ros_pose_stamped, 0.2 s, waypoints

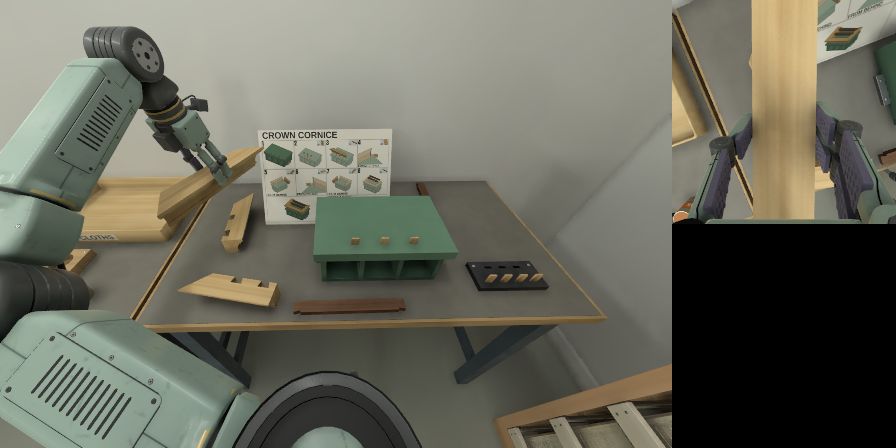R 754 252 1057, 25 -8 -96, -41 -91 -3, 57. Base. Camera 239 -7 1352, 72 -6 -69, -8 -100 0
pose: {position: {x: 0.7544, y: 0.2516, z: 1.0572}, orientation: {x: 0.969, y: -0.207, z: 0.133, w: 0.015}}
gripper: {position: 0.0573}
base: {forward: 0.0000, left: 0.0000, turn_left: 0.000}

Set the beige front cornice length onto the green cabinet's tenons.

pose: {position: {x: 0.7303, y: 0.2034, z: 1.0772}, orientation: {x: 0.952, y: -0.282, z: 0.118, w: 0.027}}
gripper: {position: 0.0478}
base: {forward: 0.0001, left: 0.0000, turn_left: 0.000}
